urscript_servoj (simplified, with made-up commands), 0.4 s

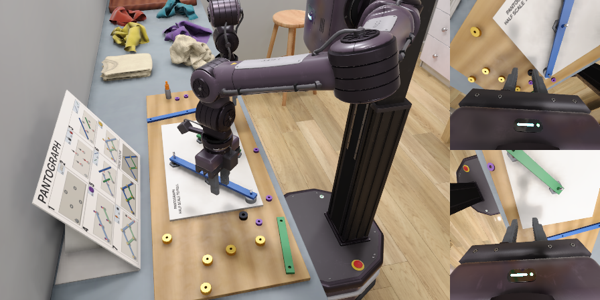R joints 98 28 -111 118 -71 -2 95, 370 -79 907, 0 0 -100, 99 -12 0, 31. L joints 102 56 -118 104 -71 2 92, 457 282 905, 0 0 -100, -71 -70 0, 30. Torso joints 753. Base. Camera 540 924 1541, -12 -77 -63, -98 18 -3
right: servoj([1.7129, 0.4877, -1.9418, 2.0564, -1.2432, -0.0312, 1.6570])
right: rq_move(184)
left: servoj([1.7824, 0.9719, -2.0588, 1.8234, -1.2370, 0.0375, 1.6051])
left: rq_move(185)
set_torso([0.753])
set_base([0.000, 0.000, 0.0000])

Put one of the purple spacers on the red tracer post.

right: servoj([1.6993, 0.2540, -1.9149, 2.0241, -1.2397, -0.0229, 2.1401])
left: servoj([1.7788, 0.9685, -2.0596, 1.8205, -1.2342, 0.0350, 1.6061])
set_torso([0.754])
set_base([0.000, 0.000, 0.0001])
